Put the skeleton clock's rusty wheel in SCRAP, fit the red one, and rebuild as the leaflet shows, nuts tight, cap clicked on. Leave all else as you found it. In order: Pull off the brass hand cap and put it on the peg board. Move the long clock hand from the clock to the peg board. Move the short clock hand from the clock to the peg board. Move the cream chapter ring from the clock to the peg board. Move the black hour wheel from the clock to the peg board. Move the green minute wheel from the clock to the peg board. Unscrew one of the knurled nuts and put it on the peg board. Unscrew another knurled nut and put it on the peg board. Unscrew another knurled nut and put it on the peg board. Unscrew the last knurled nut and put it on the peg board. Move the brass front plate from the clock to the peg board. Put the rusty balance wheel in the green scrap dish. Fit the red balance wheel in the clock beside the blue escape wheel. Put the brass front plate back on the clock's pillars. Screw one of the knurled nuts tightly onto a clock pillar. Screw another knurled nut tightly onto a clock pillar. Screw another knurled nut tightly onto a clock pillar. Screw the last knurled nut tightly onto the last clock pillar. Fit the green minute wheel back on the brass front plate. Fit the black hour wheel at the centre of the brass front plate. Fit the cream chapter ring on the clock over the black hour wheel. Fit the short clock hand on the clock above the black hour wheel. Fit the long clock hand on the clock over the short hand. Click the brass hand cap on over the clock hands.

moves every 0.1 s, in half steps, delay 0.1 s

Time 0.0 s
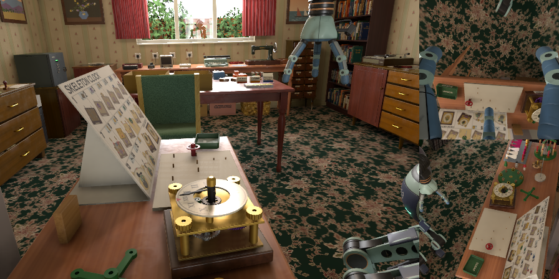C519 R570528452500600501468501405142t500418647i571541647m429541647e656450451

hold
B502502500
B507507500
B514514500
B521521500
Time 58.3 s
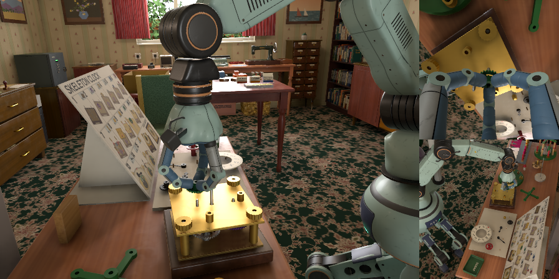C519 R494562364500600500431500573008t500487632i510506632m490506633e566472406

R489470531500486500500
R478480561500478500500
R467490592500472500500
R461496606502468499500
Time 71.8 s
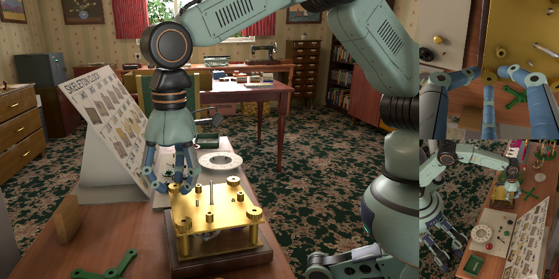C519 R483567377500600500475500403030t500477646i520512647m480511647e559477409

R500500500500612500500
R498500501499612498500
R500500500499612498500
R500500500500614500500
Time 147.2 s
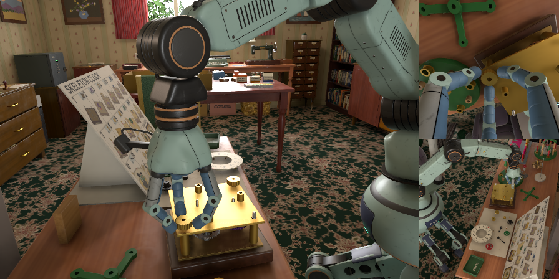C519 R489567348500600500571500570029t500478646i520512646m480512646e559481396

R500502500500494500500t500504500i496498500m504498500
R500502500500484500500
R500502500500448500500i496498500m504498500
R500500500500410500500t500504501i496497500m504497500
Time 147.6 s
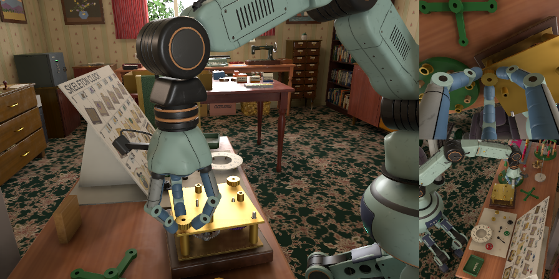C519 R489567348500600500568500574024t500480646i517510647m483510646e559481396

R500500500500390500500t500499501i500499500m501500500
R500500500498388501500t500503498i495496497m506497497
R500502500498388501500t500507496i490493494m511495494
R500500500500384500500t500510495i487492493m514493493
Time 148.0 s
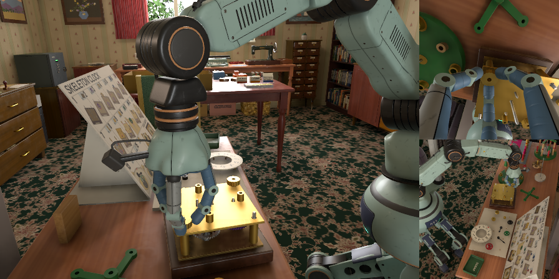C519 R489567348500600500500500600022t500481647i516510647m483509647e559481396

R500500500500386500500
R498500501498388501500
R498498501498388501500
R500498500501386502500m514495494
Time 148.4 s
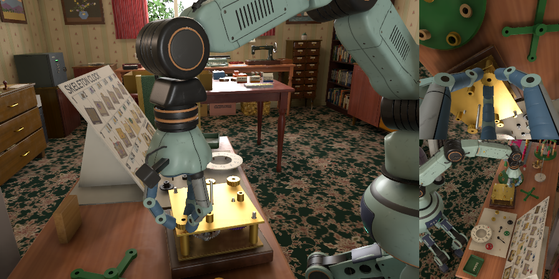C519 R489568348500600500425500566019t500482646i515509646m484508646e559482396

R500500500501386502500
R500498500500386500500
R498498501500386500500
R498500501498388501500
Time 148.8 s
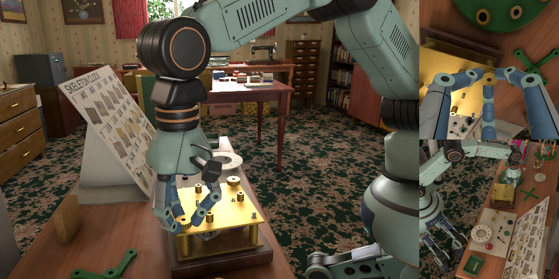C519 R489567348500600500401500487019t500482646i515509646m484508646e559481396

R500498500498388501500
R500498500500388500500
R499500498500388500500
R500500500500386500500i488492493m513496493
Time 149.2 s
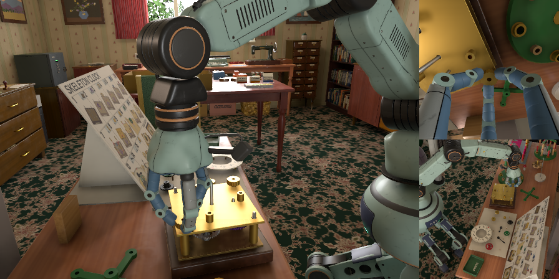C519 R489567348500600500444500417019t500482646i515509646m485508646e559481396

R500498500501386502500
R500498500501386502500
R500498500498386501500
R500498500498386501500
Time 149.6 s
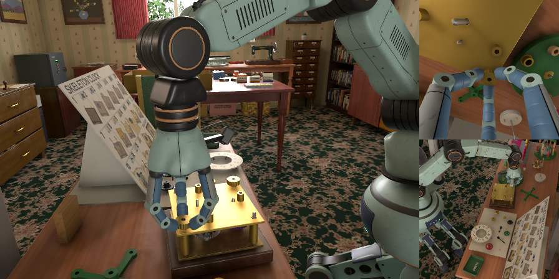C519 R489567348500600500524500403019t500482646i515509646m485508646e559481396

R500498500500388500500
R500498500500386500500
R500498500500384500500
R500498500499386503500
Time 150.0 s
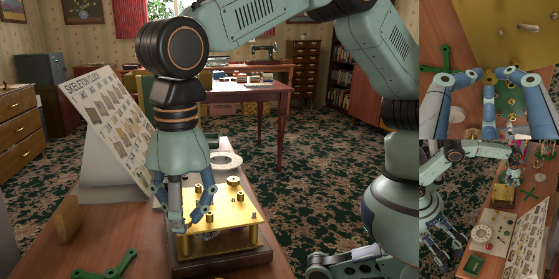C519 R489567348501600500589499454019t500482646i516509646m485508646e559482396

R500498500499388503500
R500498500498394501500
R500498500500432500500
R500498500500474500500
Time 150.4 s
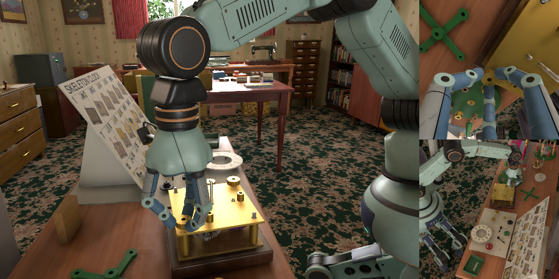C519 R489567348500600500594500534019t500482646i515509646m485509646e559481396

Rt500507497i489493494m511496495
Rt500506498i491495496m509498497
hold
Rm509497496
R500500500500502500500t500503499i496497498m505498498
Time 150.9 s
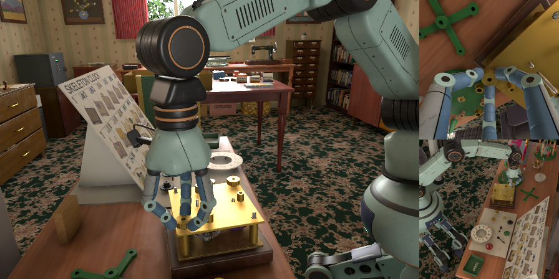C519 R489567348500600500589500545020t500482646i515509646m484509646e559481396

R500500500500504500500t500500499i500499500m500499500
R500498500500506500500t500498500i502501500m498501500
R500498500500508500500t500496500i503501500m497502500
R500500500500534500500
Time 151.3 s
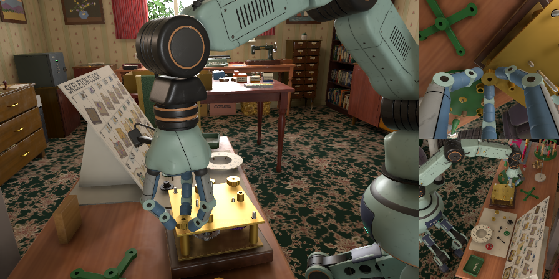C519 R489567348500600500591500542024t500480646i517510647m483510647e559481396

R500500500500576500500t500499500i502501500
R501500502500606500500t500499500m499501500
R501500502501618497500i501501500
R500500500501620497500m499500500
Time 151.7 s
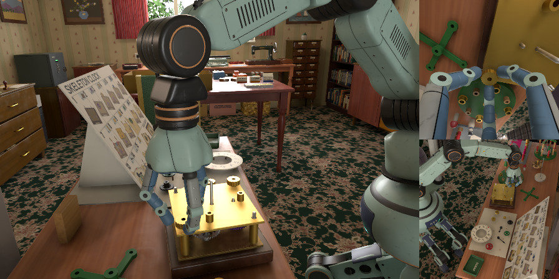C519 R489567348500600500599500483028t500478646i519511647m481511647e559481396

R499502498500620500500m499500500
R500500500500618500500
R500500500502620499500
R500500500501620497500
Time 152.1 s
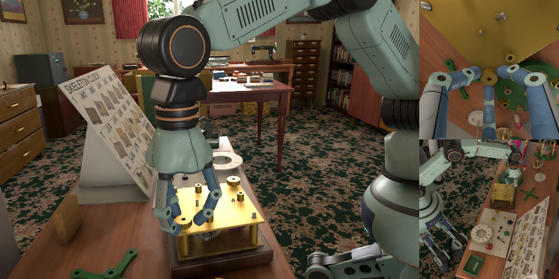C519 R489567348500600500548500412030t500477646i520511647m480511647e559481396

R500500500499618498500
R500500500500618500500
R500500500502620499500
R500500500502620499500
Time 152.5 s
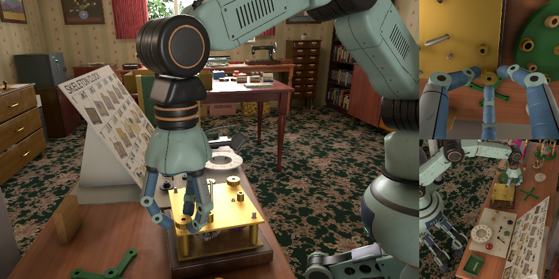C519 R489567348500600500463500407030t500477646i520511647m480511647e559481396

R500500500500620500500
R500500500500620500500
R500500500500618500500
R500500500500618500500
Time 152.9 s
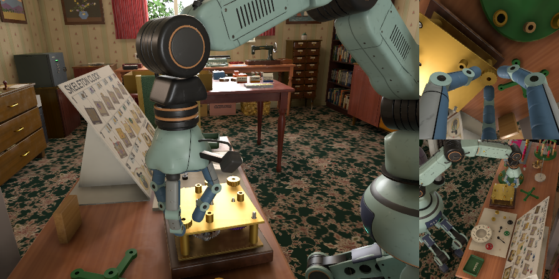C519 R489567348500600500404500471030t500477646i520511647m480511647e559481396

R500500500499620498500
R500500500499618498500
R500500500500620500500
R500500500500618500500
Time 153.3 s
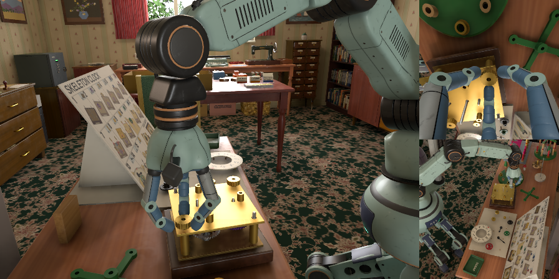C519 R489567348500600500417500556030t500477646i520511647m480511647e559482396

R500500500500620500500
R500500500502620499500
R500500500502620499500
R500500500500620500500
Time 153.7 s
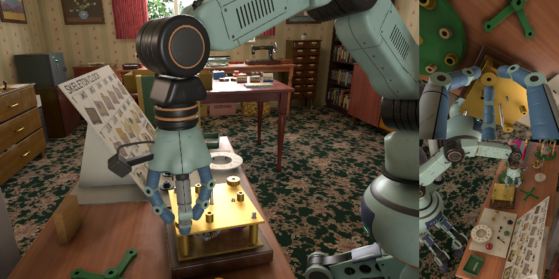C519 R489567348500600500492500600030t500477646i520511647m480511647e559481396

R500500500500620500500
R500500500500592500500
R500500500500544500500
hold
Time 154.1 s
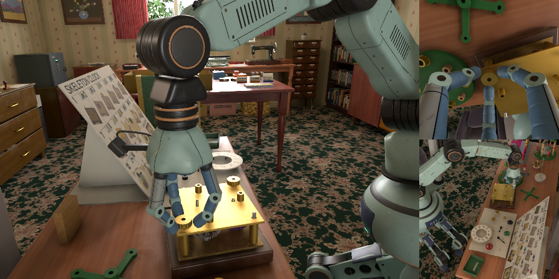C519 R489567348500600500562500579030t500477646i520511647m480511647e559481396

hold
hold
R500502500500496500500t500504501i495497500m505498500
R500502500500486500500
R500502500500448500500t500505500i495497500m505497500
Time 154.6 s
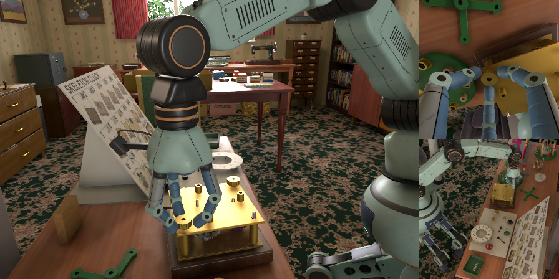C519 R489567348500600500562500579028t500478646i519511647m481511647e559481396

R500500500500410500500t500506500i499500500m505497500
R500500500500392500500t500503498i496497498m504498498
R500500500500390500500t500508496i490493494m510495494
R500500500500390500500t500512494i484490491m516492491
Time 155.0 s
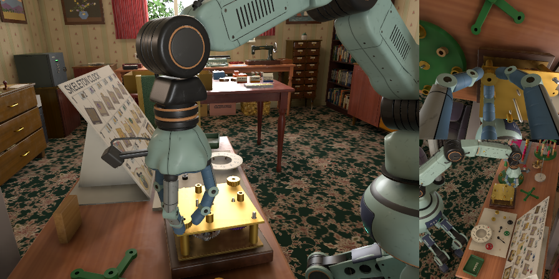C519 R489567348500600500510500600021t500482648i516510647m484509648e559481396

R500500500498390501500t500514493i483490490m517491490
R500500500498388501500i484491491
R500498500500388500500t500513494
R500498500500390500500
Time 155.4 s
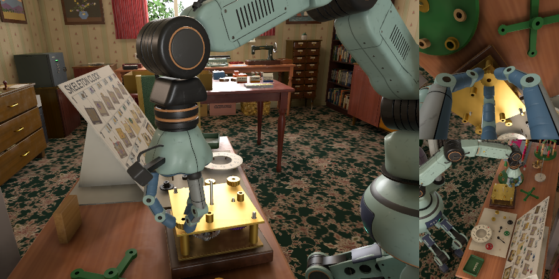C519 R489567348500600500433500575019t500483646i515508646m484509646e559481396

R498498501498388501500
R498498501498388501500
R498498501500390500500
R498498501500390500500
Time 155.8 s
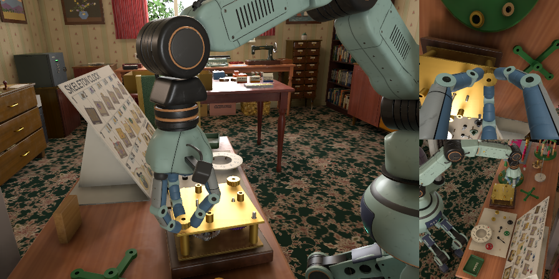C519 R489567348500600500400500501019t500483646i515508646m485509646e559481396

R498498501499390503500
R498498501499390503500
R498498501500388500500
R498498501500390500500
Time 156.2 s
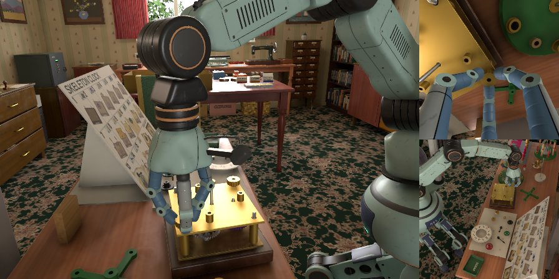C519 R490567348500600500432500427019t500483646i515508646m485509646e559481396

R498498501498390501500
R497498499498390501500
R497498499501388502500
R500498500501388502500
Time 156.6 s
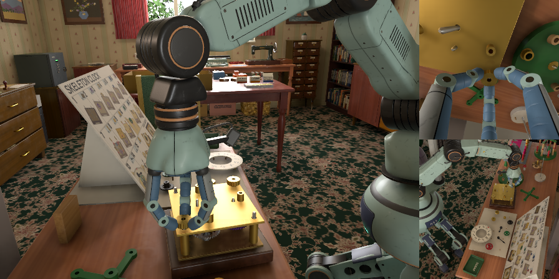C519 R489567348501600500507500400019t500483646i515508646m485509646e559482396

R500500500498390501500
R500500500498388501500
R499498498500390500500i483493491m516491491
R499496498500388500500
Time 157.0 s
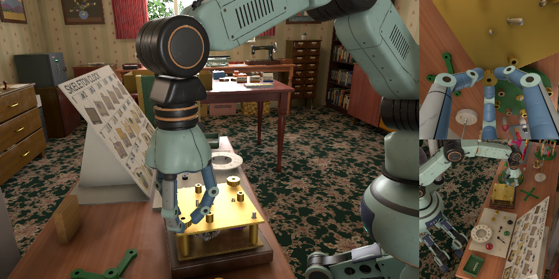C519 R489567348500600500579500438019t500483646i515508646m485509646e559481396

R500498500498390501500
R500496500498390501500
R500496500501398502500
R500500500501434502500
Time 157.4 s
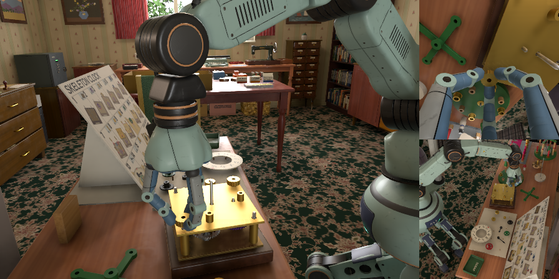C519 R489566348501600500599500516019t500483646i515509646m485509646e559481396

R500500500500476500500
hold
hold
R501484502500508500500
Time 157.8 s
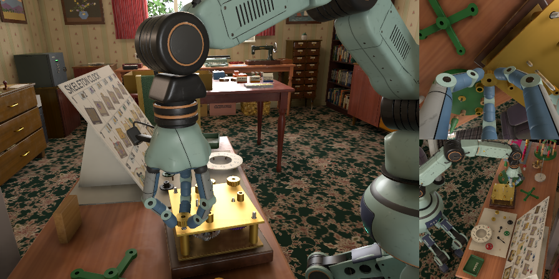C519 R489566348500600500590500544019t500483646i515509646m485509646e559481396

R503464505500522500500
R510446524500554500500
R519440549500586500500
R529456577500604500500
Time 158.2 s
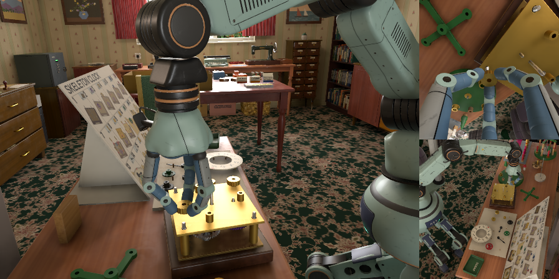C519 R490560350500600500597500525019t500483646i515509646m485509646e561478398

R536478594499610498500
R539492604501614497500
R539498604501612497500
R542500605502616499500
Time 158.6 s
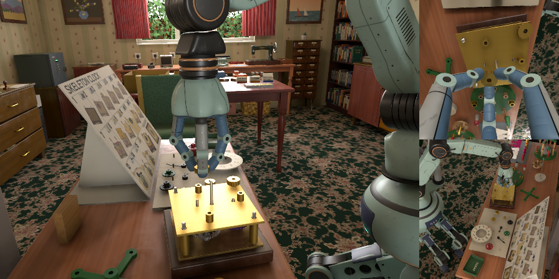C519 R497553369500600499585500448019t500483646i515509646m485509646e571467411

R542500605502616499500
R539500604501616497500
R539502604501616497500
R541508603501614497500
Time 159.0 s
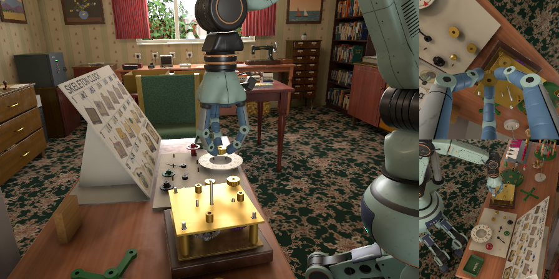C519 R506553392500600499515499401019t500483646i515509646m485509646e582459422

R538516598502614499500
R529542580504610498500
R521570557501606497500
R512590532501606497500
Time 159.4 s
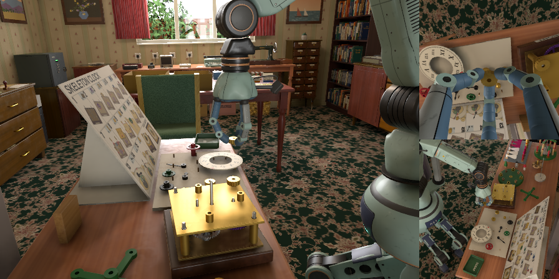C519 R514558413500600500436499423019t500483646i515509646m485509646e591455428

R504594512502598499500
R501586502502572499500
R500572500500542500500
R500548500500518500500
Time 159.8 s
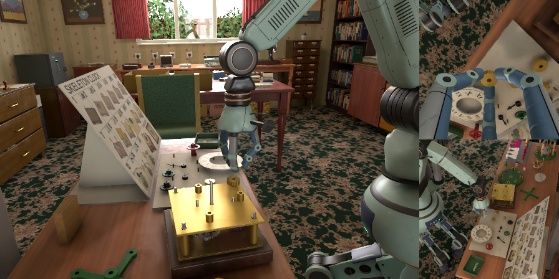C519 R516578417501600500402501482019t500483646i515509646m485509646e582459428

R500526500
R500510500
hold
R500500500
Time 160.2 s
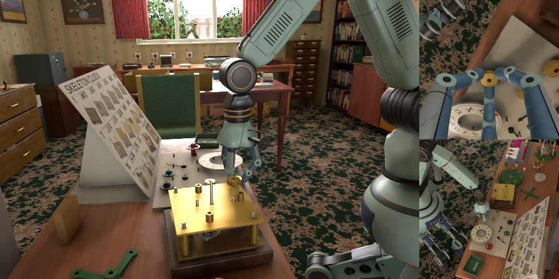C519 R516585417501600500401501490019t500483646i515509646m485509646e578461427

hold
hold
R500502500
R500504500
R500500500
hold
hold
Ri483493492
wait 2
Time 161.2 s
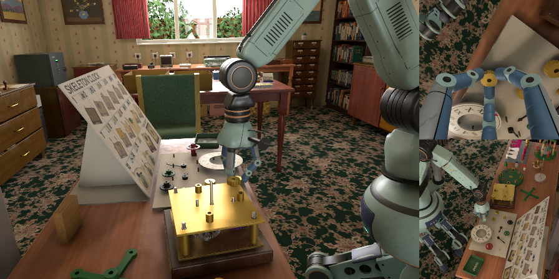C519 R516585417501600500401501490019t500483646i515509646m485509646e578461427

Rt500511495i486494493m514492493
Rt500504498i494497497m506497497
R500500500t500499500i501500500m500501500
Rt500497500i503501500m498501500
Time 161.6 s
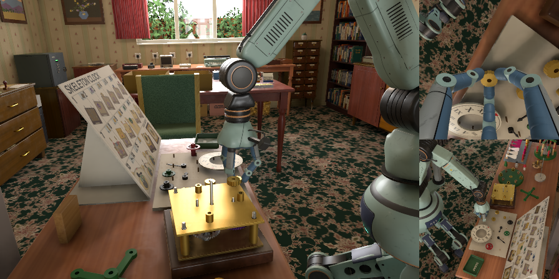C519 R516585417501600500401501490020t500483646i515510647m484510646e578461428

Rt500496500i504502500m497502500
Rt500493500i506503500m494503500
Rm495502500
Rm497501500
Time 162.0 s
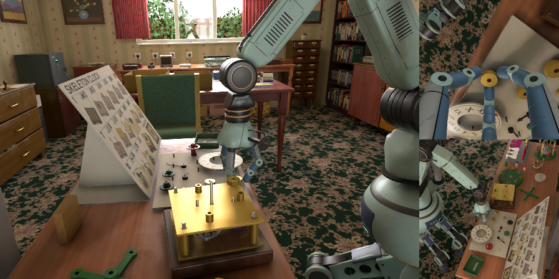C519 R516585417501600500401501490031t500477647i520512647m479512647e578461428

Rt500499500
hold
R500496500
R500482500
R500464500501502502500
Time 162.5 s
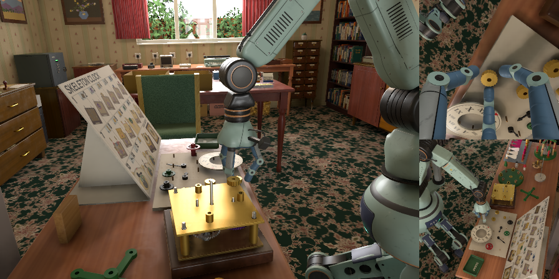C519 R516584417501600500401501490035t500474647i522513647m478513647e578461428

R500448500500528500500
R500436500500560500500
R498430496500584500500
R500430491499598498500
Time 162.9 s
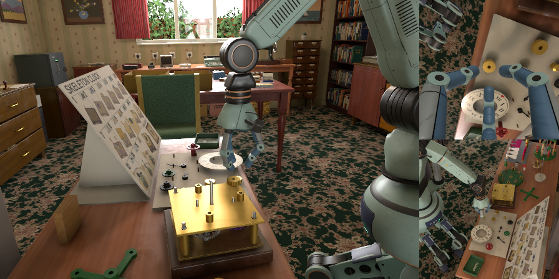C519 R516572417500600500402500520035t500474647i522513647m478512647e584458428

R497434477499604498500
R494442463501606497500
R493458447502608499500
R491476437500608500500
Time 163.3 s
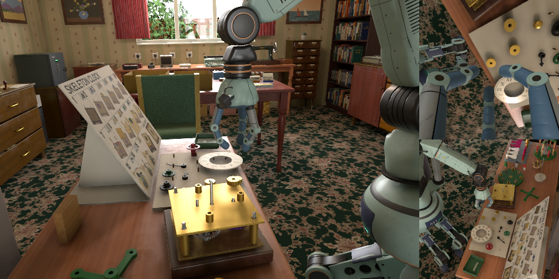C519 R515558411500600500445500583035t500474647i522513647m478512647e590455428

R490490430499606498500
R489496429499608498500
R489500427500608500500
R491504428500606500500
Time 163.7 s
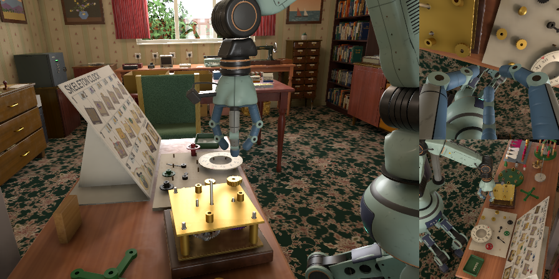C519 R512556396501600500521500598035t500474647i522513647m478512647e587456425

R492512438500596500500
R494518454498580501500
R496514475498548501500
R500506491500520500500
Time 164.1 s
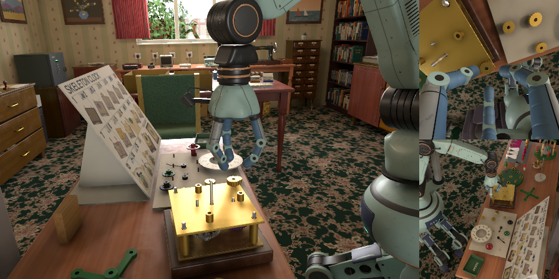C519 R511559384500600500575500566035t500474647i522513647m478512647e582459420

hold
R500500500
hold
R500516500
R500536500
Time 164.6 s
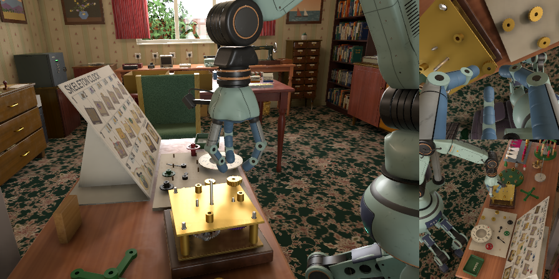C519 R511559383500600500578500562035t500474647i522513647m478512647e582459419

R500542500
R500534500498500501500
R500520500
hold
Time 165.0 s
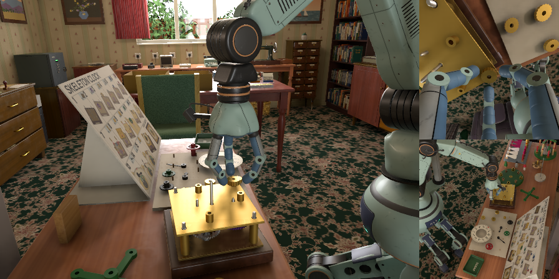C519 R511567383500600500578500563035t500474647i522513647m478512647e579461418

hold
hold
Rt500505500i495497500m504498500
R500500500500498500500
R500502500500494500500t500505500i495497500m504498500
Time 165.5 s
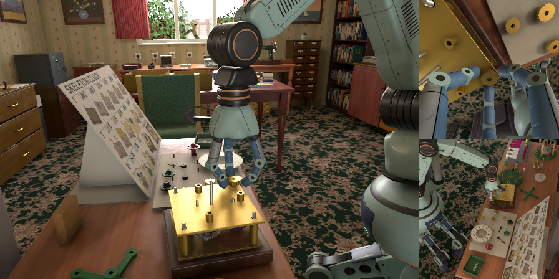C519 R511568383500600500578500563031t500477647i520512647m479512647e579461418

R500500500500484500500t500505500i495497500m505498500
R501500502500448500500t500505500i495497500m504498500
R500500500500410500500t500505500i499500500m504497500
R500500500500392500500t500502499i497498498m502499499
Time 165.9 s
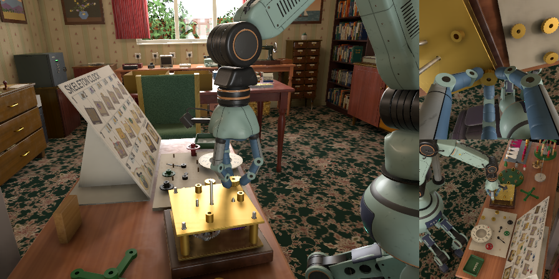C519 R511568383500600500558500582022t500481647i516510648m483509647e579461418

R500500500501388502500t500507496i491494495m508496496
R500500500501386502500t500511494i485490492m514493492
R500500500500388500500t500514493i483489490m517491490
R501500502500388500500m516491491
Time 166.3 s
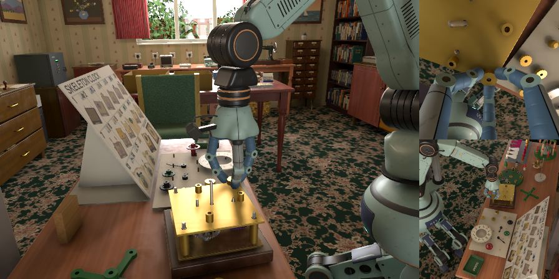C519 R511568383500600500478500598019t500483646i515509647m484509646e579461418

R501498502498388501500
R501498502500388500500
R501498502500388500500
R501498502500388500500
